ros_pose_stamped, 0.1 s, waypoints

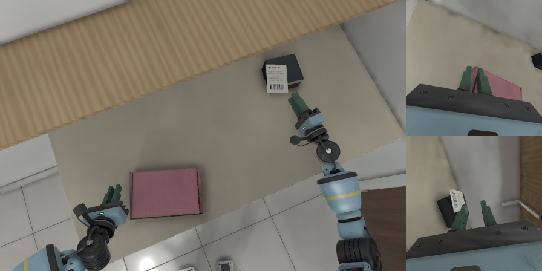R 709 -409 149, 97 24 -8, 8 -1 100, 30. L 518 218 156, 77 -16 -62, 1 -97 26, 14. Base. Camera 415 -33 1069, 24 -5 -97, -19 -98 1
right_pose: {position: {x: 0.7091, y: -0.4090, z: 0.1485}, orientation: {x: 0.459, y: 0.572, z: 0.542, w: 0.409}}
right_gripper: {position: 0.0303}
left_pose: {position: {x: 0.5178, y: 0.2184, z: 0.1563}, orientation: {x: 0.898, y: 0.060, z: 0.419, w: 0.116}}
left_gripper: {position: 0.0142}
base: {forward: 0.0000, left: 0.0000, turn_left: 0.000}

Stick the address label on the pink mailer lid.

right_pose: {position: {x: 0.7091, y: -0.4090, z: 0.1085}, orientation: {x: 0.460, y: 0.572, z: 0.543, w: 0.409}}
right_gripper: {position: 0.0273}
left_pose: {position: {x: 0.5186, y: 0.2181, z: 0.1560}, orientation: {x: 0.896, y: 0.060, z: 0.426, w: 0.114}}
base: {forward: 0.0003, left: 0.0000, turn_left: 0.000}
